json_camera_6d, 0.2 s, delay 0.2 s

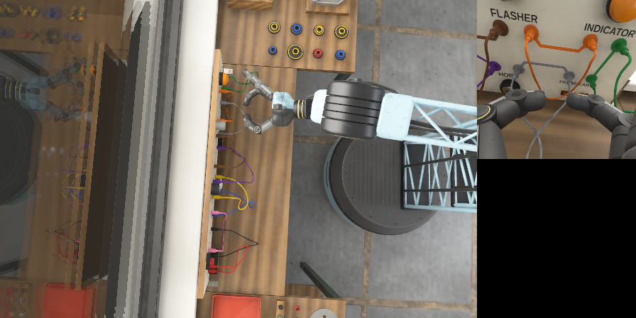R 20 -168 1371, -95 -3 31, 3 -100 1, 25, tips 0 -25 158, 30 123 159, 0 23 160, -30 124 157. Base. Camera 1467, 1 -9 -100
{"arm": {"position": [0.020, -0.168, 1.371], "rotation": [-0.312, -0.020, -0.950, 0.031, -0.999, 0.011], "gripper": 0.025, "thumb": [0.000, -0.025, 0.158], "index": [0.030, 0.123, 0.159], "middle": [0.000, 0.023, 0.160], "ring": [-0.030, 0.124, 0.157]}, "base": [0.000, 0.000, 0.000]}

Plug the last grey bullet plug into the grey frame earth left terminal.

{"arm": {"position": [0.047, -0.143, 1.358], "rotation": [-0.312, -0.031, -0.950, -0.007, -0.999, 0.034], "gripper": 0.025, "thumb": [0.000, -0.026, 0.158], "index": [0.030, 0.125, 0.157], "middle": [0.000, 0.024, 0.160], "ring": [-0.030, 0.125, 0.157]}, "base": [0.000, 0.000, 0.000]}
